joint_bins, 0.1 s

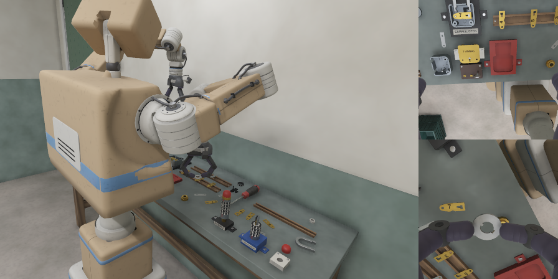R joints 111 7 -106 121 -67 10 57, 279 -93 134, 0 1 -100, -84 55 0, 23, tips 0 -21 130, 0 18 130. L joints 136 17 -115 87 -84 43 -118, 400 206 326, 0 0 -100, 0 -100 0, 126, tips 0 75 146, 0 -74 147. Torso joints 550. Base. Camera -314 -689 569, 69 65 -32, 70 -71 7

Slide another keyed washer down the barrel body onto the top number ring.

138 143 126 139 129 134 104 16 128 128 128 128 128 128 128 128 128 128 128 128 128 255 128 128 128 128 128 128 128 128 128 128
